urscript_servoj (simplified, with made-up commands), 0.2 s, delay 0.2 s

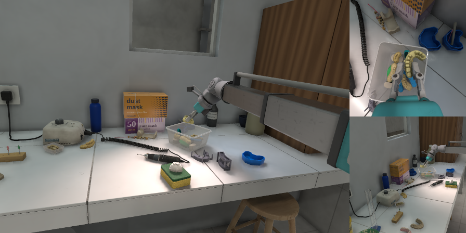R joints 93 181 217 29 -65 127, 82 -964 111, 42 -45 -79, -73 -68 0, 17. Torso joints 545. Camera 427 -109 377, -29 -92 -27, -96 29 6
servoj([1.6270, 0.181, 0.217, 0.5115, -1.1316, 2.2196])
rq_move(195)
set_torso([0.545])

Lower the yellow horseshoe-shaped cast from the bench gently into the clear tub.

servoj([1.6257, 0.182, 0.218, 0.5020, -1.1367, 2.2246])
rq_move(255)
set_torso([0.508])
